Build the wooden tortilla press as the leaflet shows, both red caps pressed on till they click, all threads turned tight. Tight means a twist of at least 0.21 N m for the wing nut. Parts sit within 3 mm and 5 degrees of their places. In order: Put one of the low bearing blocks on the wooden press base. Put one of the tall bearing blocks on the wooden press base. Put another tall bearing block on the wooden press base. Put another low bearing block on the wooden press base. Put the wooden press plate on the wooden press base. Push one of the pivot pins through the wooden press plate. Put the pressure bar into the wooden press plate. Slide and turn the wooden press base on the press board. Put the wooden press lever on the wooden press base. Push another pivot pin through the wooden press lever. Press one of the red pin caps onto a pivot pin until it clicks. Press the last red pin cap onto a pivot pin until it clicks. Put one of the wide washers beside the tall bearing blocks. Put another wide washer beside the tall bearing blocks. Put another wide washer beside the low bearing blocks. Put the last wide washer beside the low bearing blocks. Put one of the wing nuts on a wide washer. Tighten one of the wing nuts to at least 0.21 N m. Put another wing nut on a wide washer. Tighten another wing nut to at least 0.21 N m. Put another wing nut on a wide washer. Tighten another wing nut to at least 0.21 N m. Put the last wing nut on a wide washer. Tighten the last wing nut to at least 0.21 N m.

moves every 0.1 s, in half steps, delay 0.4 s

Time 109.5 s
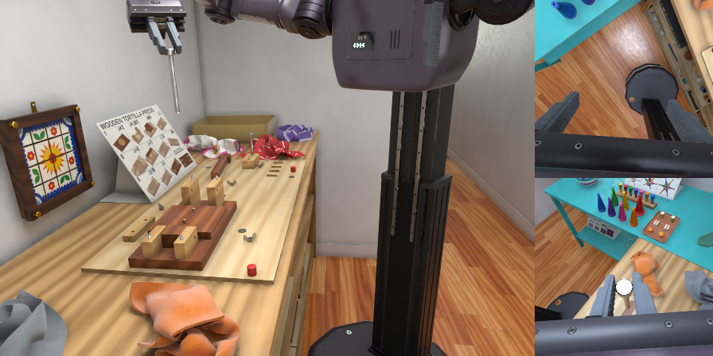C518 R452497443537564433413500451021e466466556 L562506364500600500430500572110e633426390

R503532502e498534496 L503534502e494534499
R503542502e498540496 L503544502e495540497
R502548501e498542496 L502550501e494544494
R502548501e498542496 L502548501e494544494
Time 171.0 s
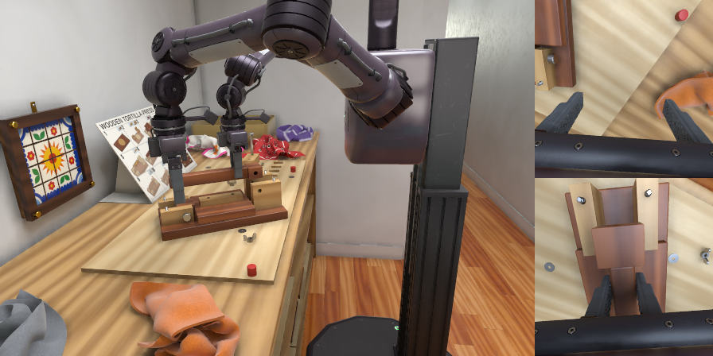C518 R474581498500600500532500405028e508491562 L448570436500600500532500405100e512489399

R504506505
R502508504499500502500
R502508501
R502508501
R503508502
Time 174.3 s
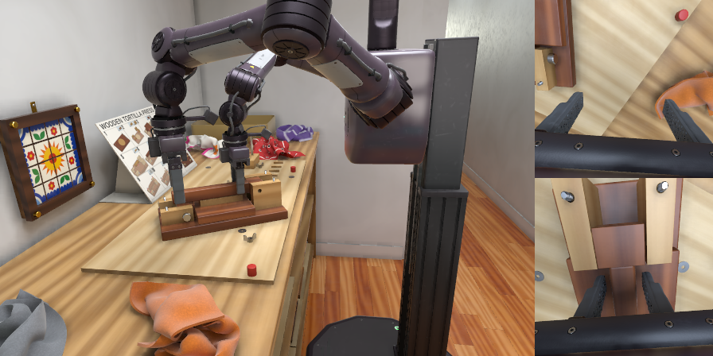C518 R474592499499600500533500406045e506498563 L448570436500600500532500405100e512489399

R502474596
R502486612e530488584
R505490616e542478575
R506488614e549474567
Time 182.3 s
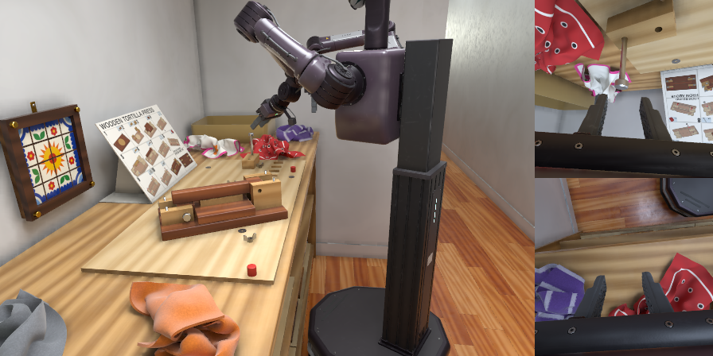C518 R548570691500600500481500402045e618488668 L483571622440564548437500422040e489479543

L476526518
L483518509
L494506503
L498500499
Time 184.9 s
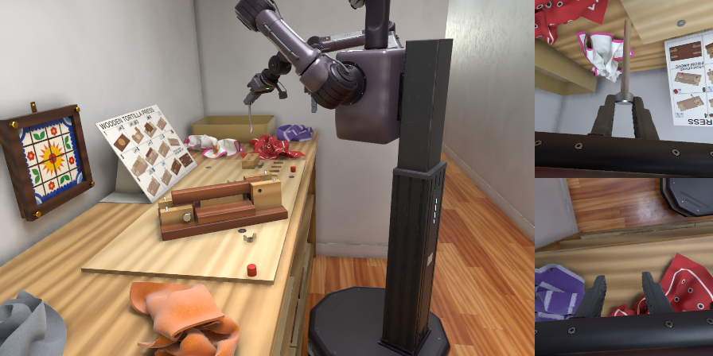C518 R548570691500600500481500402045e618488668 L475548629440564548437500422021e491472533

hold
B500500502
B500501507
B500502514
B500504523
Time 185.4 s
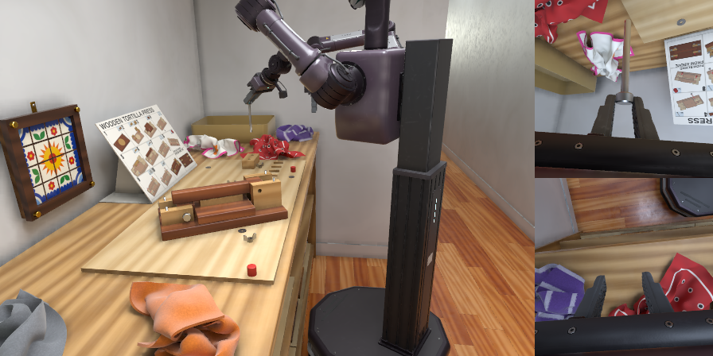C518 R548570691500600500481500402045e618488668 L475547629440564548437500422021e492472533

B501505531
B501506538
B500506544
B500507551
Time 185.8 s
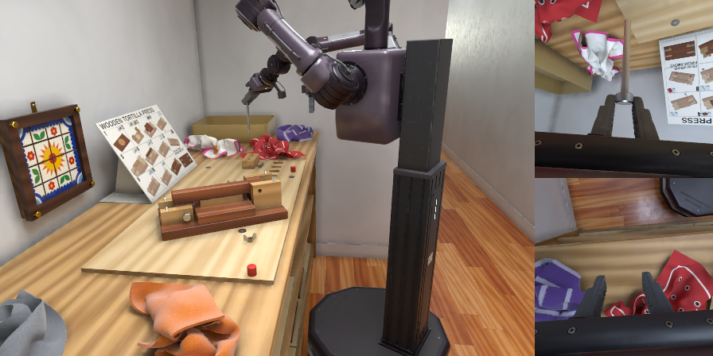C518 R544570690500600500484500401045e616488669 L473547626439564546439499420021e492472531

R504498498 B501508557
B501509563
B500510568
B500511572
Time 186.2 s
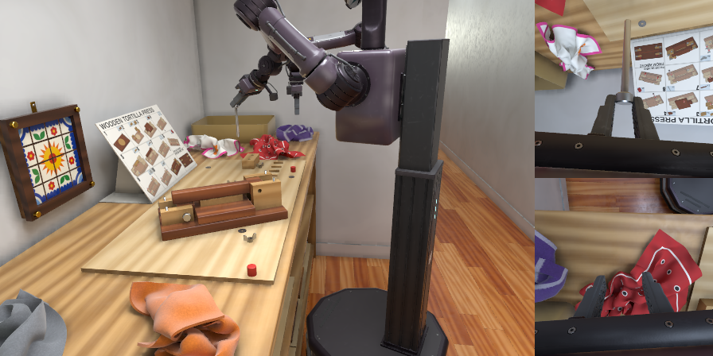C518 R525570680500600500497500400045e600488669 L462548608434564538450500414021e493472518

B500511575
B501511578
B501512580
B500512581
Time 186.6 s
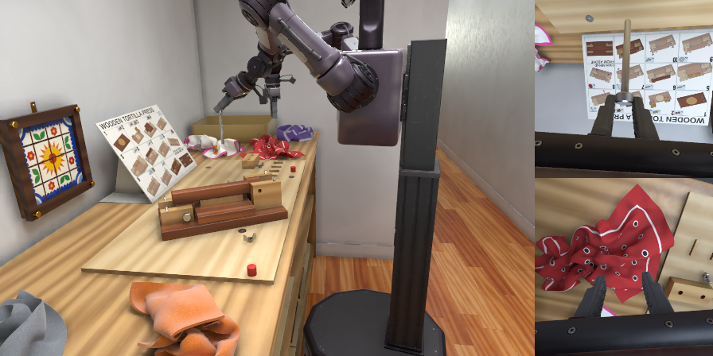C518 R497570662500600500516500401045e575488665 L450547578428564524468500405021e498472497

B500512582
L505498496502500501500 B500512582
B501512581
B501512579
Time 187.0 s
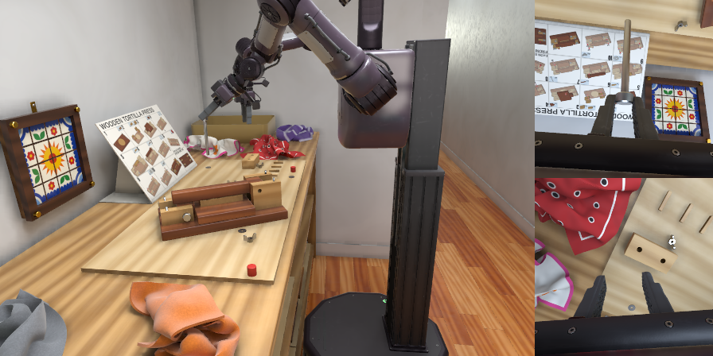C518 R470570632500600500540500408045e545488654 L444547540424564506491499400021e509472472

B500511577
B500511574
L504496500 B500510570
B501510565
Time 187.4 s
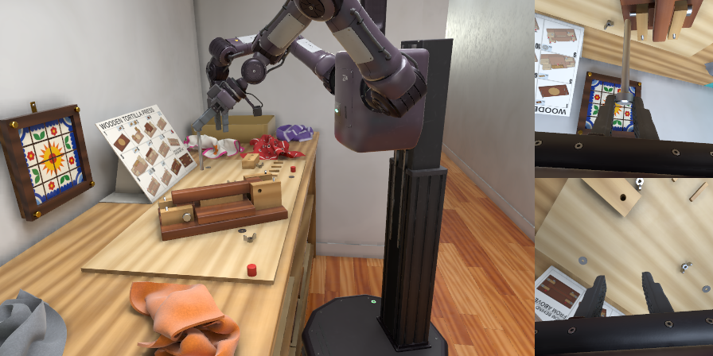C518 R452570600500600500559500419045e517488635 L447547504424564490513500401021e528472449

B501509561
B500508555
B500507548
B501506541
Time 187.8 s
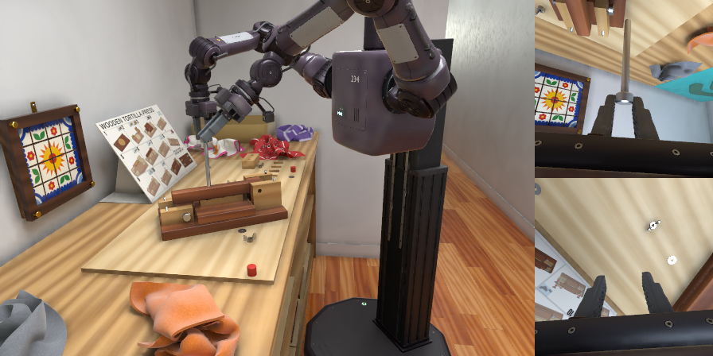C518 R440570559500600500577500436045e496488612 L459547465429564471538500407021e549472434

B501505535
B500504528
B500503520
B500502511
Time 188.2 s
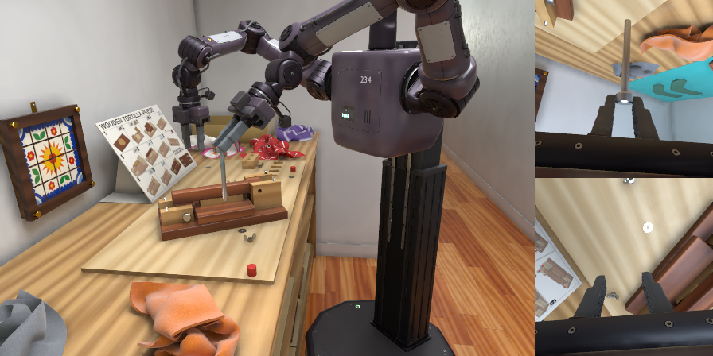C518 R438570531500600500586500450045e484488592 L472547442434564460552500415021e567472426

hold
hold
hold
hold
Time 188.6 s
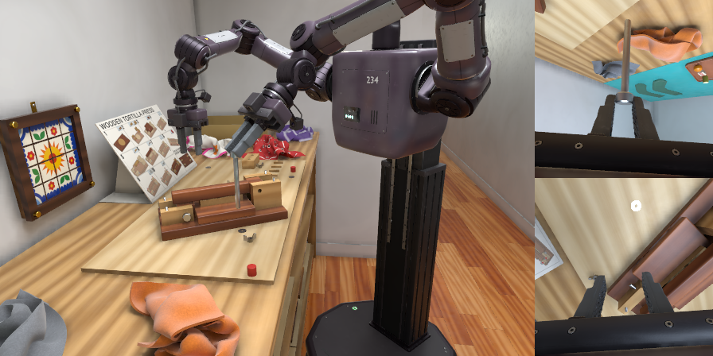C518 R439570518500600500590500456045e479488581 L480547432438564455558500419021e576472422

hold
L505500499503498499500
L510512503512492495500
L516526509525484493500
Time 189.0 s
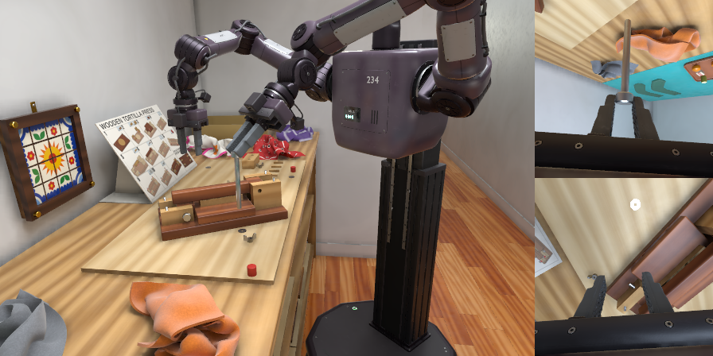C518 R439570518500600500590500457045e479488580 L480547432438564455559500419021e577472422

L523542516541476489500
L529552521554468483500
L531558522559464481500
L530558524559464481500
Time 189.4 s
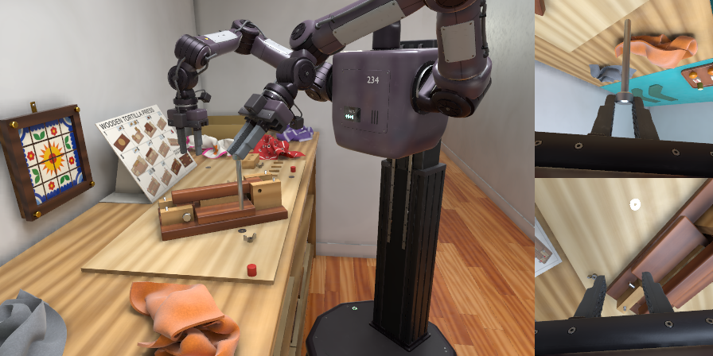C518 R439570518500600500590500457045e479488580 L481549432441568457562504422021e577473422

L530556524559464481500e501548462
L531554527559464481500e507552460
L530552529558464483500e511560458
L528550528558464483500e513566457
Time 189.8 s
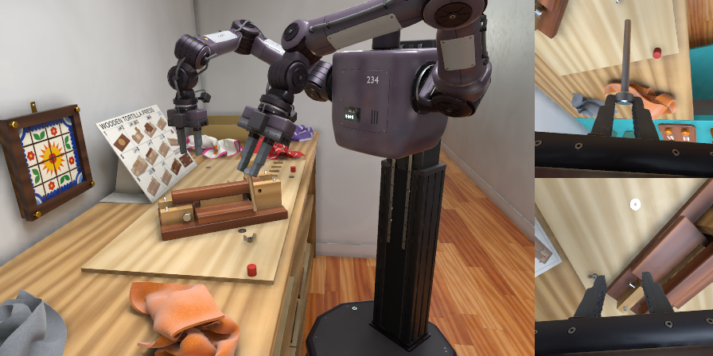C518 R439570518500600500590500457045e479488580 L485560436457586473578520441021e575480416

L528550528561466482500e520572458
L526548527561466482500
L524546526559464481500
L523546527557464482500
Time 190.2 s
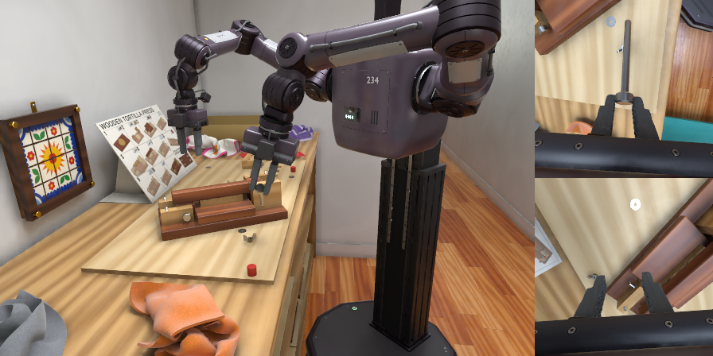C518 R439570518500600500590500457045e479488580 L492574443475596510595527481021e577491407

L516540532549470487500
L508534539538478490500
L499524538520488493500
L493514535
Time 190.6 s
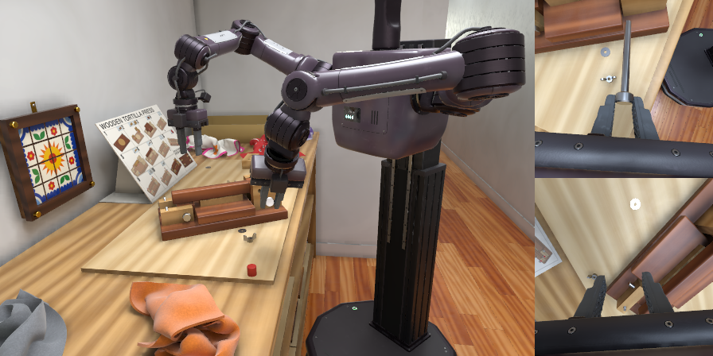C518 R439570518500600500590500457045e479488580 L496583448481589542598515513021e582508398

L494504522
L500500507
L503498499502500501500
hold
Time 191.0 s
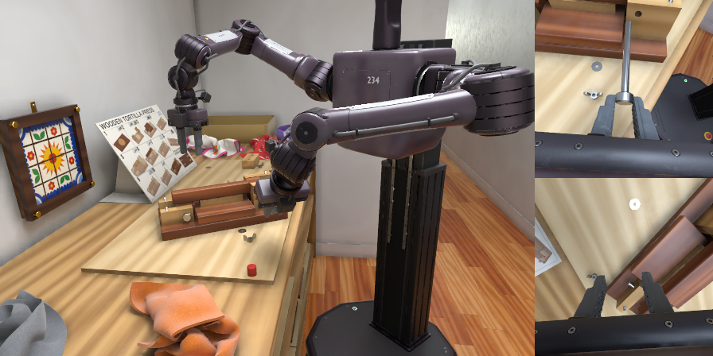C518 R439570518500600500590500457045e479488580 L498591456479575562594500533021e586520395

L504498500
L515500506502502501500
L524502511
L518500513
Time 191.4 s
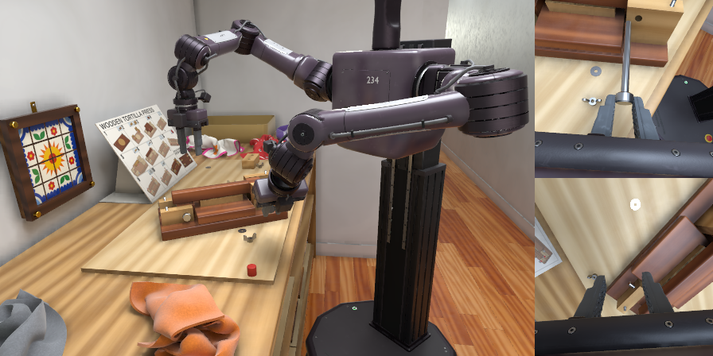C518 R439570518500600500590500457045e479488580 L497592458479575562595500533021e584521395

L506498513
L498498511
L497498510
L498498511
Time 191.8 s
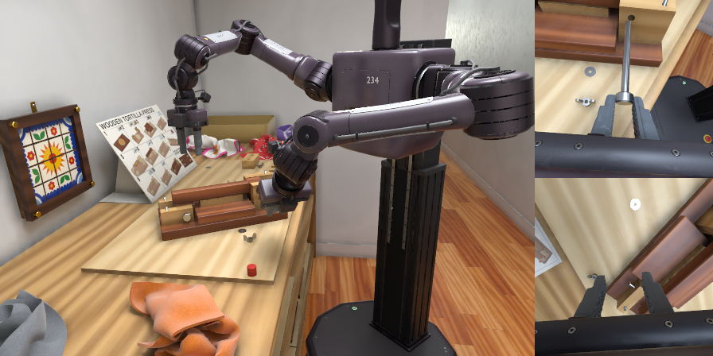C518 R439570518500600500590500457045e479488580 L500593460479575563595500532021e586522395

L500498512
L500498507
hold
hold
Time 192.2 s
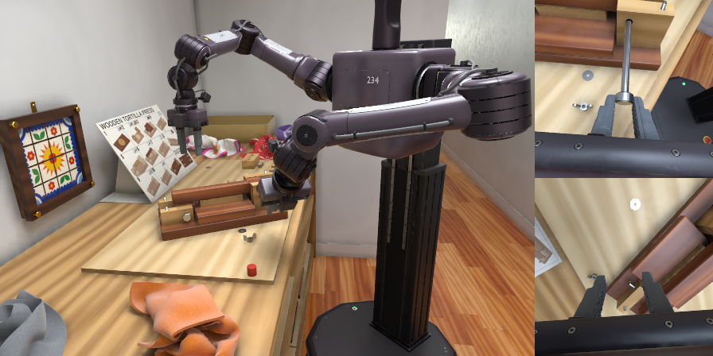C518 R439570518500600500590500457045e479488580 L499592462479575563595500532021e585522395

hold
L500498512e490496506
L495498525e481494505
L489498540
L485498549
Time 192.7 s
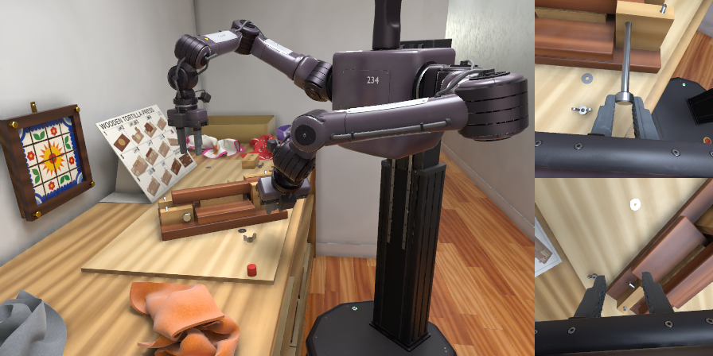C518 R439570518500600500590500457045e479488580 L499593463479575563595500532021e584523395

L483498553
L483498553
L485498554
L484498551
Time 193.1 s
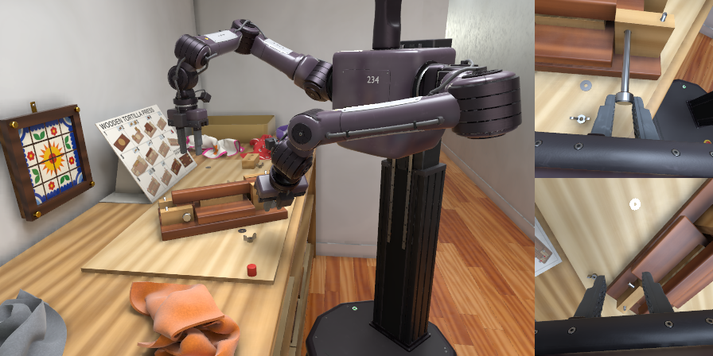C518 R439570518500600500590500457045e479488580 L497592468479575563595500532021e581522396

L487498543
L491498536
L495498525
L499498513
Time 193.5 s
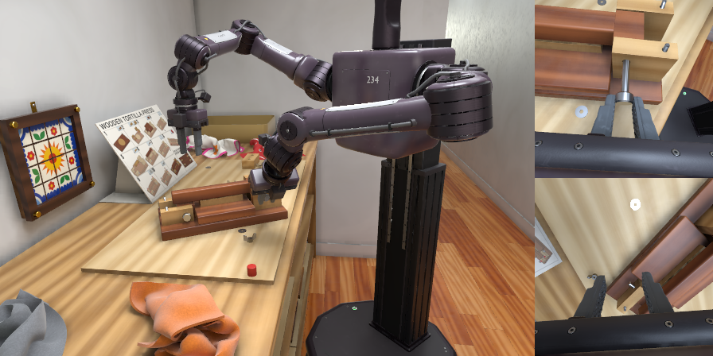C518 R439570518500600500590500457045e479488580 L493593480479575563595500532021e573524400

hold
L502498501
hold
hold
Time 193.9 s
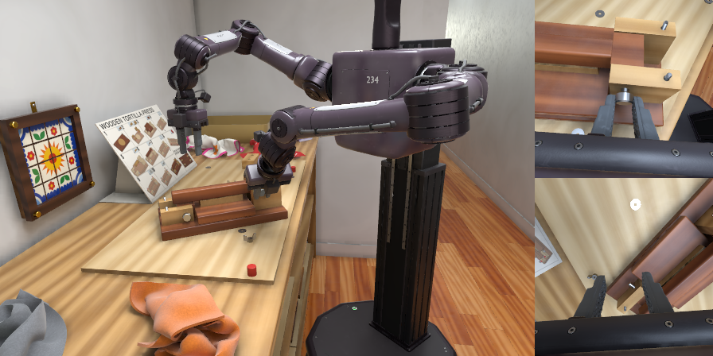C518 R439570518500600500590500457045e479488580 L490593488479575563595500532021e567525403

L504498498499500502517
hold
L504498498500500500500
hold
hold
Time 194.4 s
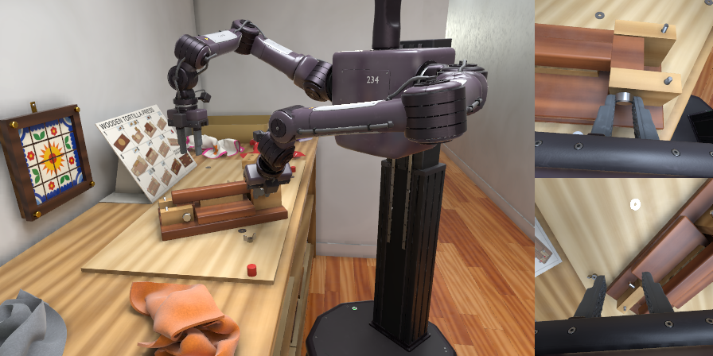C518 R439570518500600500590500457045e479488580 L490593489479575563595500532021e567525404

hold
hold
hold
R513504477496494502494 L507484488
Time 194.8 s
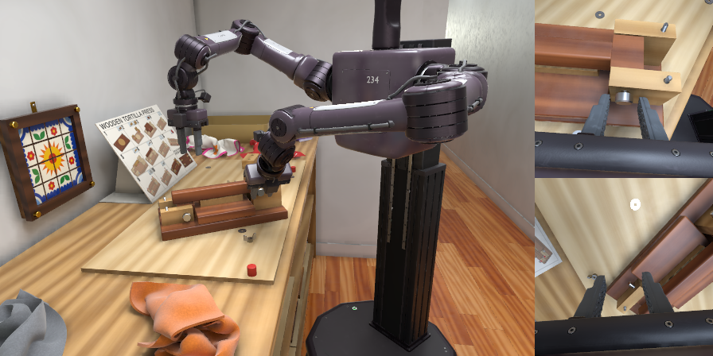C518 R439570518500600500590500457045e479488580 L490592489479575563595500532035e567525403

R523512453491484504500 L513468473e520478489
R536520426488476505500 L521456452498500499500e532466484
R545526406485470505500 L529452434494500499500
R550530397483468506500e478524466 L538462414489500496500
R550530397481468505500 L545478401482500494500
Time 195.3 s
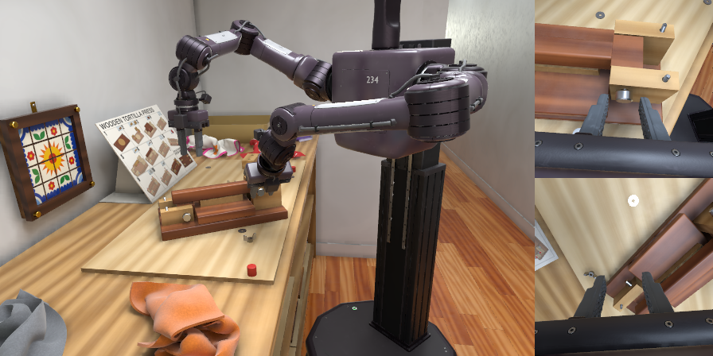C518 R440571515499600498592500460045e479488580 L491590487479575563595500532038e568524403

R550530397480466502500 L548484396479500492500
R550528397478466501500 L552486394477502491500
R550528397479468500500e484518447 L551486391477502491500e544462495
R550528397479466500500e487518439 L550486393477500491500e540462498
